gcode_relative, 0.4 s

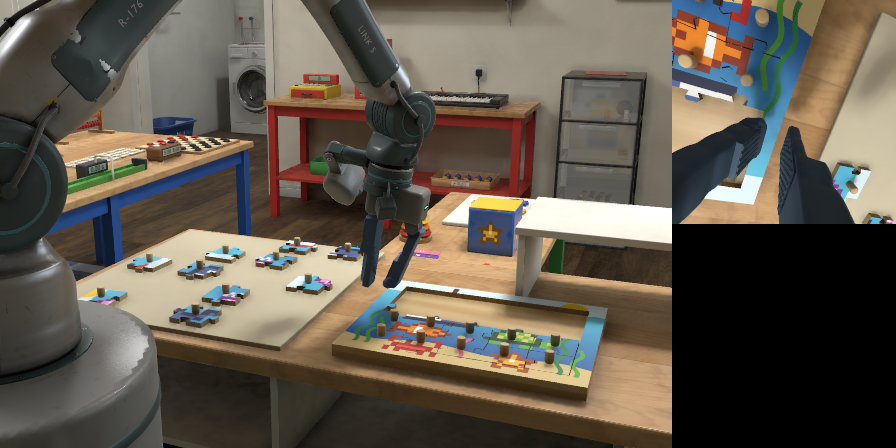R 558 -145 64, -3 15 -99, -16 98 15, 19. Base. Camera -434 -660 461, 83 49 -27, 50 -86 0

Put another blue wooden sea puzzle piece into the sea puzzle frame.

G91 G1 X3.8 Y111.0 Z0.3 A0.2 B-0.3 C-0.5 S18.9
